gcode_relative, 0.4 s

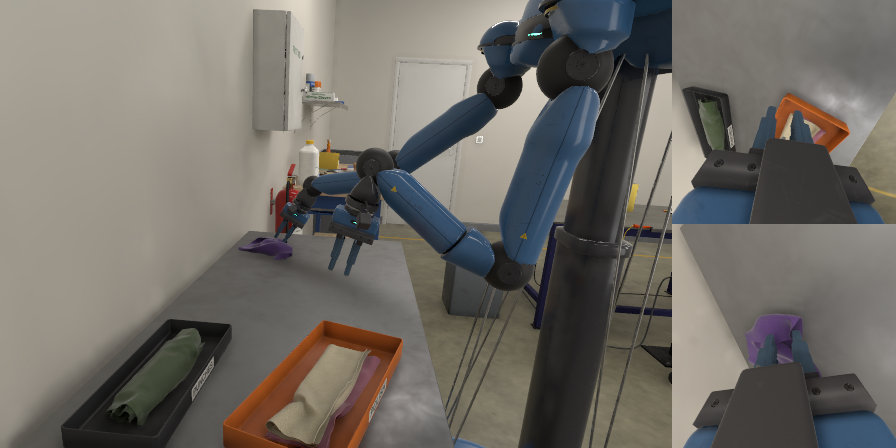R 711 -467 33, 49 0 -87, -87 0 -49, 24. L 458 148 161, 25 -2 -97, -97 6 -25, 24. Base. Camera 414 1003 469, 7 -97 -24, -100 -8 5

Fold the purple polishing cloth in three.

T1 G91 G1 X0.6 Y0.3 Z0.5 A-0.2 B1.1 C0.0 S24.3
